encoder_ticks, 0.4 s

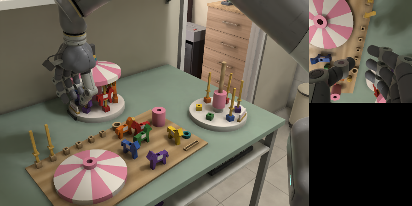R joints -10 46 -27 74 2 68 -18, 751 -85 209, 11 -5 -99, 94 -32 12, 21, tips 0 -23 176, 30 22 178, 0 22 178, -30 22 178. Torso joints 830. Base. Camera 273 569 635, 29 -82 -50, -94 -34 1
1935,2576,1740,2886,2074,2820,1838,21,0,-23,176,30,22,178,0,22,178,-30,22,178,830,0,0,2048

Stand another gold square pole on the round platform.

1887,2685,1727,2732,2074,2874,1988,22,0,-23,175,30,23,178,0,21,178,-30,23,178,830,0,0,2048
